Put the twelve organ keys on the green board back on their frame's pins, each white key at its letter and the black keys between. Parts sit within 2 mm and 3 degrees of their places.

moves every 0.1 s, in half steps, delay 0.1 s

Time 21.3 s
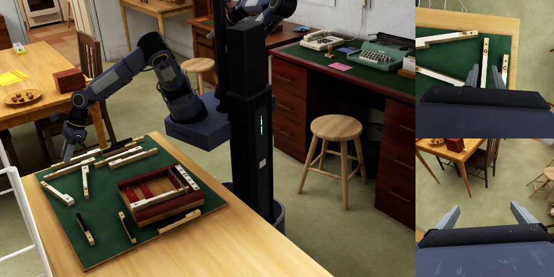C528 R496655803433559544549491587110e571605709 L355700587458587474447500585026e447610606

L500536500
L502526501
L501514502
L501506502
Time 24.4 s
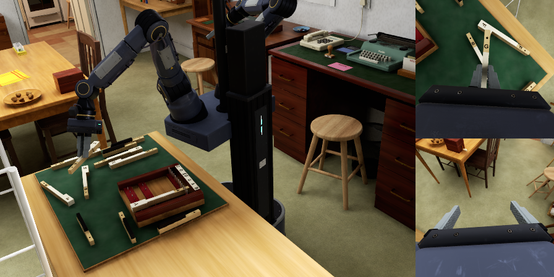C528 R496655803433559544549491587110e571605709 L378690573487587452403500525011e446595624

L542500477499460498500
L542498477499460498500
L542498477500462500500
L542498477500462500500
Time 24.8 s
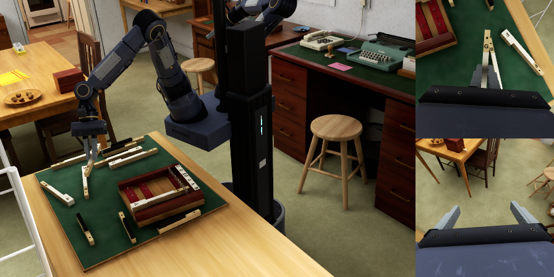C528 R496655803433559544549491587110e571605709 L387690568502587450400500496011e444595624

L542498477500460500500
L542498477500460500500
L543498475500460500500e495508488
L542498477500462500500
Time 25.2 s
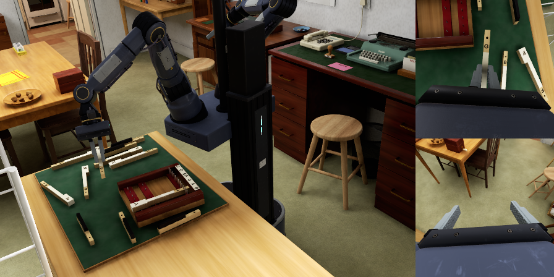C528 R496655803433559544549491587110e571605709 L396690563516587453405500467011e444597622

L542500479500462500500
L542500477500460500500
L540498477498460499500
L542498477498462499500
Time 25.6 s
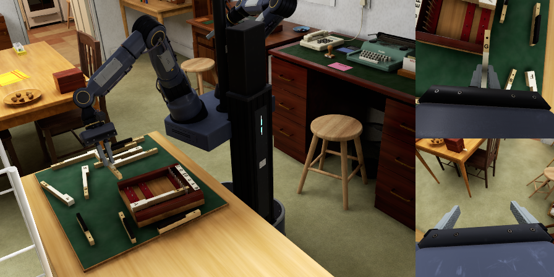C528 R496655803433559544549491587110e571605709 L405690558529587460419500442011e444599618

L542498477500462500500
L542498477500460500500
L542498477500460500500
L540498477500462500500
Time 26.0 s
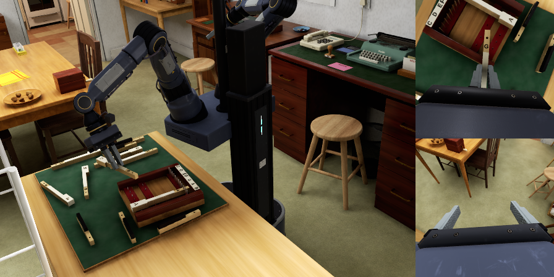C528 R496655803433559544549491587110e571605709 L414690552539587469439500421011e445603613

L542498477500462500500
L542498477498460499500
L542498477499460498500
L540498477500460500500e514534467
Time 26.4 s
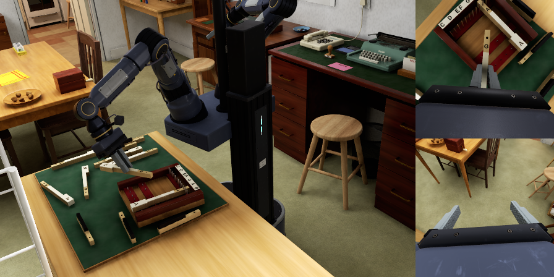C528 R496655803433559544549491587110e571605709 L422690547546587481463500407011e446607608

L542498477500462500500
L544498478500460500500
L542498479500462500500
L542498477500460500500
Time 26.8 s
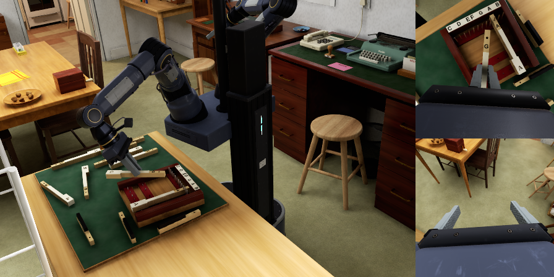C528 R496655803432559544549491587110e571605709 L431690542550587496492500400011e449614602

L542498477498462499500
L540500477498462499500
L538500478500462500500e513550470
L537504482500466500500
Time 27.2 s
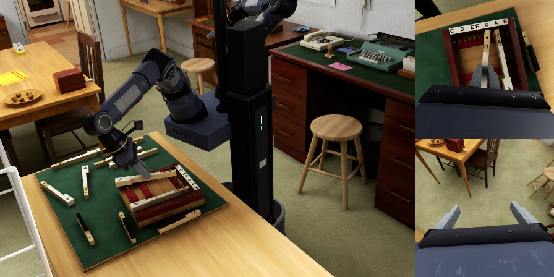C528 R496655802432559544549491587110e571605709 L440690536549587510520500402011e450622596

L534510485501470498500
L524512488501478498500
L512512493500486500500
L504504499
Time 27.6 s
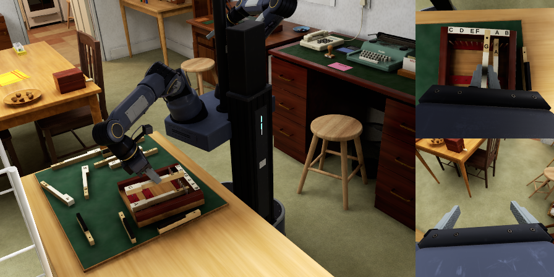C528 R496655802432559544549491587110e571605709 L447693533546586521541500409011e452632591

L501500502
hold
hold
L500500500
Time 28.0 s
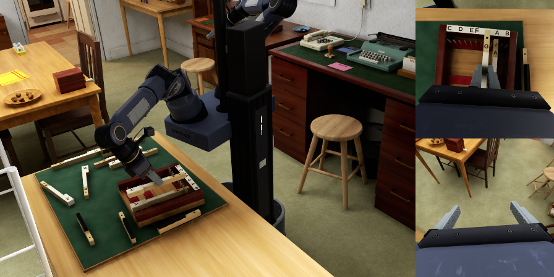C528 R496655802433559545549491587110e571605709 L448693532545587522544500410011e452633591

L500504500
L499508502
L499512504498500499500
L499516502
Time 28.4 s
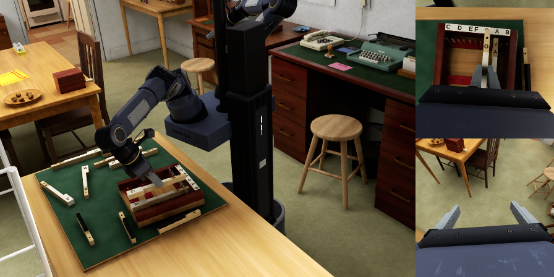C528 R496655802433559545549491587110e571605709 L448695532545587522544500410011e452633590

L501516502
L499518502
L501520502
L499520502
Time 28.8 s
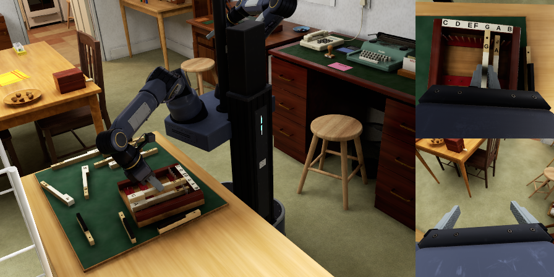C528 R496655802433559545549491587110e571605709 L448699532545587521544500410011e452634590

L499516502
L499510502
L501506502
hold
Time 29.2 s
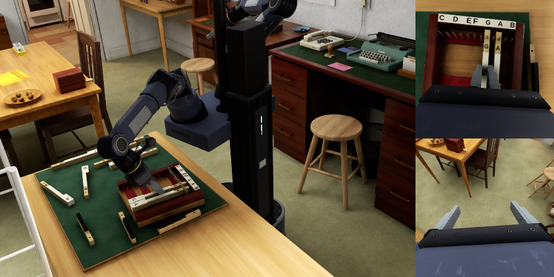C528 R496655802433559545549491587110e571605709 L448702532545587522544500410011e453636589

hold
hold
L499498502500500500510
L499498502500500500506
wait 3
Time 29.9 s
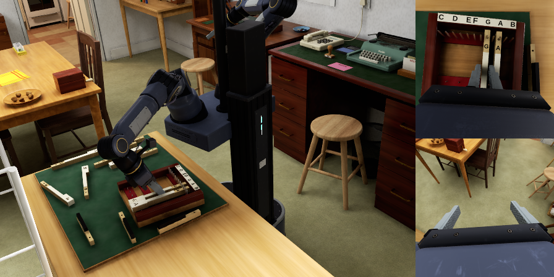C528 R496655802433559545549491587110e571605709 L448703532545587522544500410021e453636589

hold
L501490502
L501476502
L499460502
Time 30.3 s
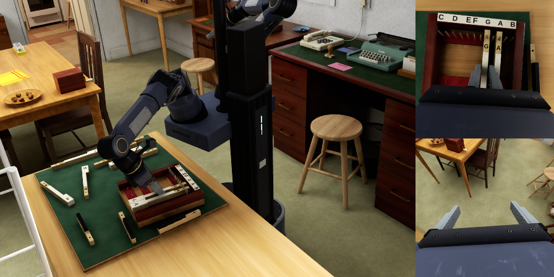C528 R496655802433559545549491587110e571605709 L448703532545587522544500410017e453636589

L495448503498502499500
L484450506501506498509e484478512
L466466511501514496500e474478511
L441484516502522494500
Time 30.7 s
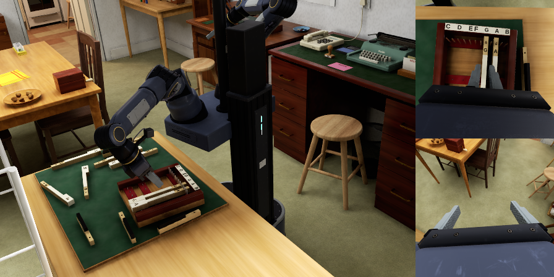C528 R496655802433559545549491587110e571605709 L447693532546587521542499409017e452632591

L419492520502530494500
L406498522502534492500
L399498524502538492500
L399498524502538492500
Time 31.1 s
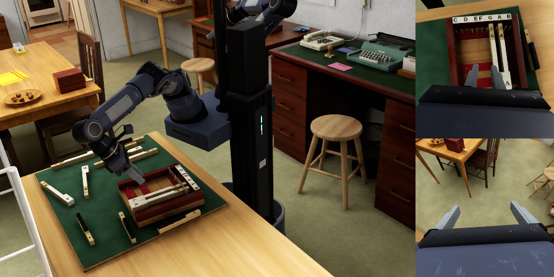C528 R496655802433559545549491587110e571605709 L431691535553584512523499403026e443630593

L397498523500540492500e435500516
L396498525498540491500
L396498525498540491500
L399498524498538491500
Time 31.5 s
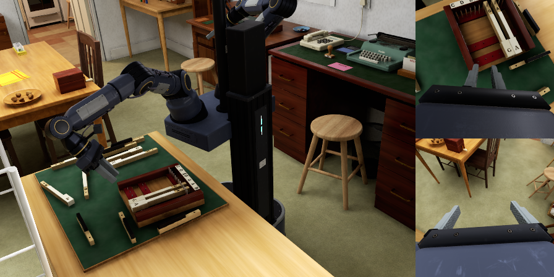C528 R496655802433559544549491587110e571605709 L409691540559580496494499400026e430630596

L397500523498540491500
L399498524498540491500
L397498523497540491500e433518530
L397498523496538493500e435524529
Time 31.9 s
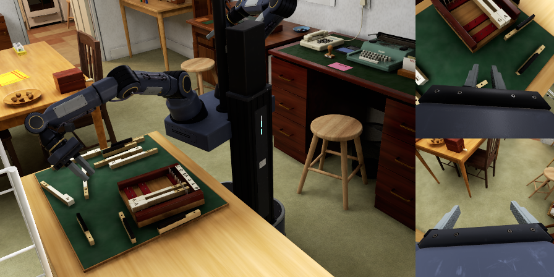C528 R496655803433559544549491587110e571605709 L388692545561576478466500406026e417634599

L399500524496538493500e441530528
L406504522495536494500e446532528
L415508518493534494500e452530527
L433512515495528496500e462530516
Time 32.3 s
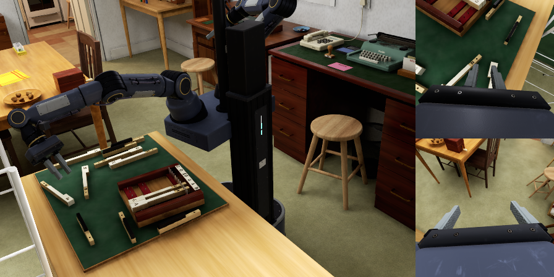C528 R496655803433559544549491587110e571605709 L366692549556572460442500419026e404640606

L455516512497518497500e476526512
L477512506498510499500e486516504
hold
hold
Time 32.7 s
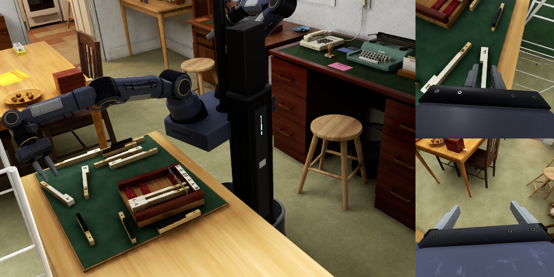C528 R496655803433559544549491587110e571605709 L355695552552570450430500428026e398645609

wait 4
L502498501
hold
hold
hold
L502510501
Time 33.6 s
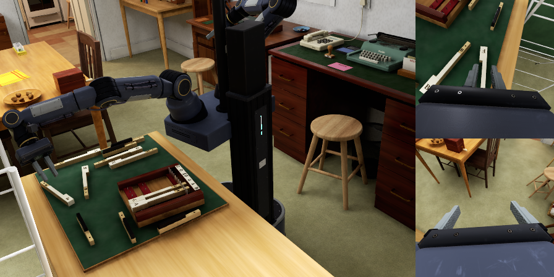C528 R496655803433559544549491587110e571605709 L355695551551570450430500429026e398645608

L502524499
L502538499
L502544501
L501544502501500498500
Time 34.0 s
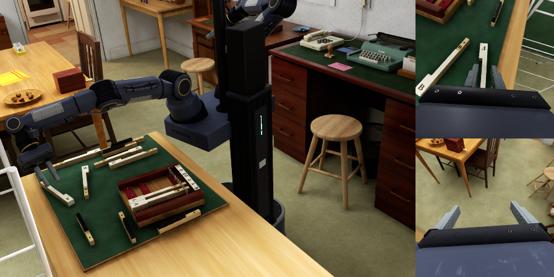C528 R496655803433559544549491587110e571605709 L356701551551570450430500428026e398647608

L499536502
L499526502
L502514501
L502504501
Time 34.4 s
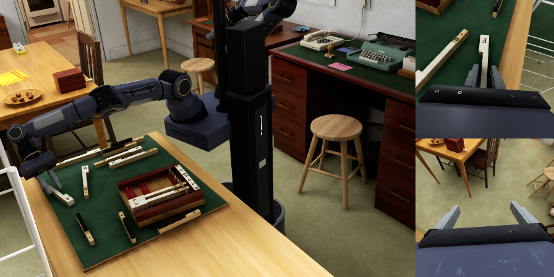C528 R496655803433559544549491587110e571605709 L355708551552569450430500428026e397652607

hold
L501498502500500500474
hold
hold
hold
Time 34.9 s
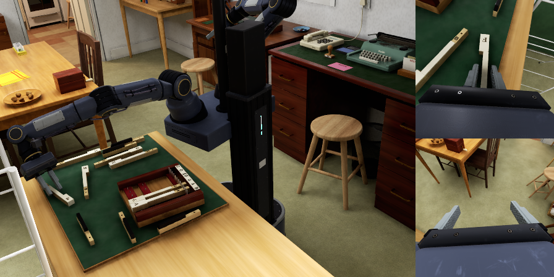C528 R496655803433559544549491587110e571605709 L355709551552569450430500428021e397653607

hold
hold
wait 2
L502480501
L502458501
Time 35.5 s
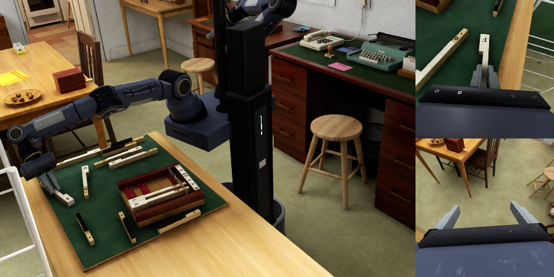C528 R496655803433559544549491587110e571605709 L356709551552569450430501428011e397653607

L508434500500504500500
L515422498500508500500e528438496
L531426495500518500500
L542444494500526500500
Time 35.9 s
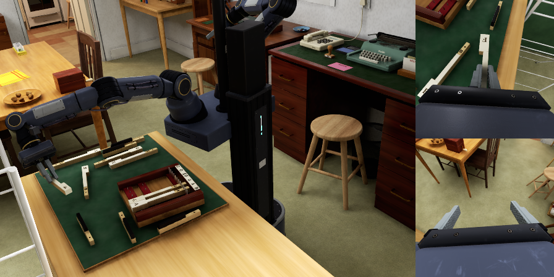C528 R496655803433559545549491587110e571605709 L357695551549569448427500432011e401644606

L555470491500534500500
L561488491500536500500
L564498490500538500500
L562498494502540501500e586426511
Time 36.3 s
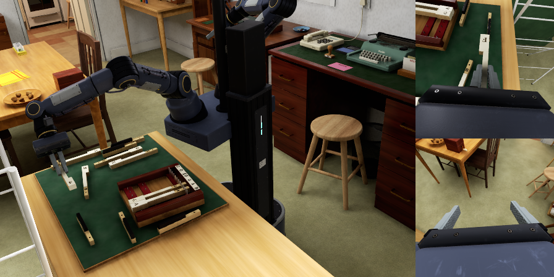C528 R496655803433559545549491587110e571605709 L369690548535569437412500452011e419626603

L562498494502540501500e583426523
L563498492500540500500
L565500492500540500500
L563498492500540500500
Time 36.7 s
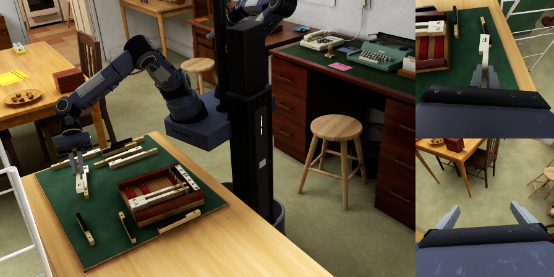C528 R496655803433559545549491587110e571605709 L382690546515569429402500480011e436611606

L561498491500540500500
L562498489500540500500
L564498490502540501500
L563498492502538501500
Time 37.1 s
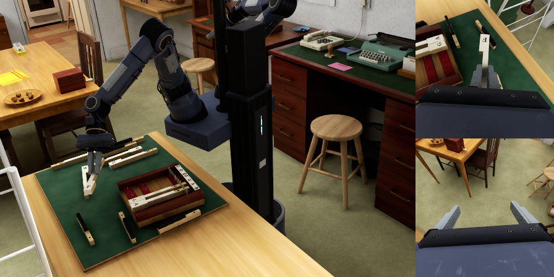C528 R496655803433559545549491587110e571605709 L395690544494569428400500509011e450601615

L564500490500540500500e549476538
L561500491500540500500
L564498490500540500500
L562498489500540500500
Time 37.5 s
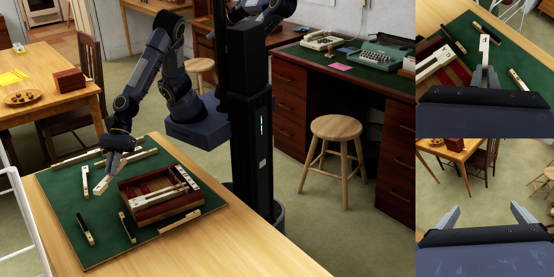C528 R496655803433559545549491587110e571605709 L408690542473570434407500537011e461596623

L562498489500540500500e517494513
L559496491499540502500e517498505
L561500493499540502500
L561498491499540502500
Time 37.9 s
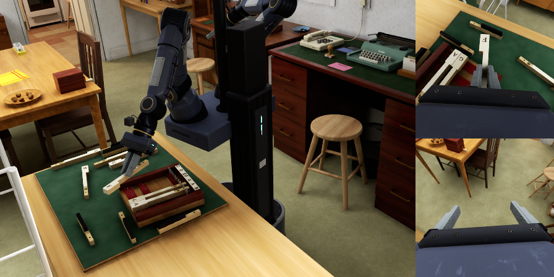C528 R496655803433559545549491587110e571605709 L422690539455569444422500562011e466594626

L561500491500540500500
L561500491501540498500
L554506493500536500500
L548510493500530500500
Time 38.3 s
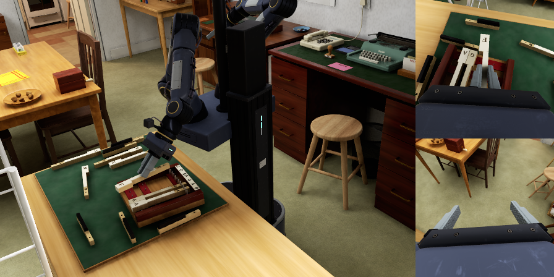C528 R496655803432559544549491587110e571605709 L435690537441570459443500582011e474598622

L532514497500522500500
L519512499500514500500
L506508500500506500500
hold
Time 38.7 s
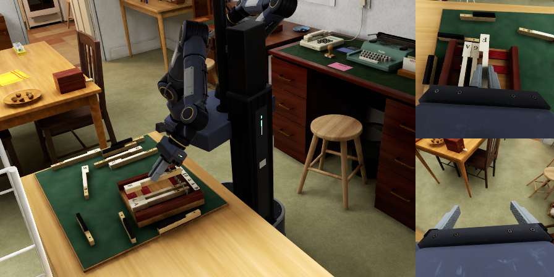C528 R496655803432559544549491587110e571605709 L441693536435569468456500590011e481604618

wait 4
L498498501
hold
L497498503
hold
hold
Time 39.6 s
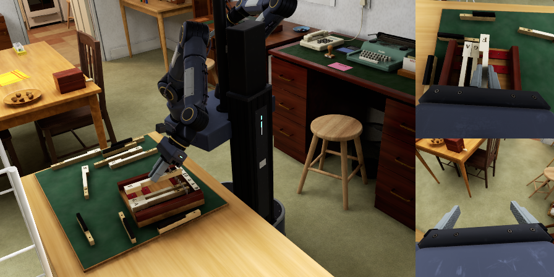C528 R496655803432559544549491587110e571605709 L441693536436570468456500590011e482605617

L498502501501502498500
L496506501
L496510501
L499512502
